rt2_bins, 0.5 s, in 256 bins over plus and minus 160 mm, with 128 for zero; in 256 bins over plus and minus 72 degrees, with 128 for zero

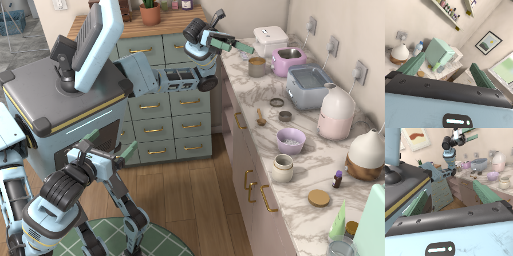R 407 -46 1209, -40 92 -7, 92 39 -9, 110. L 432 436 1304, 100 -4 -2, -3 -92 40, 110. Camera 1103 -377 1792, -60 53 -60, 69 72 -6

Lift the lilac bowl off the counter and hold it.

0 128 128 128 128 128 128 0 163 144 147 119 118 134 0
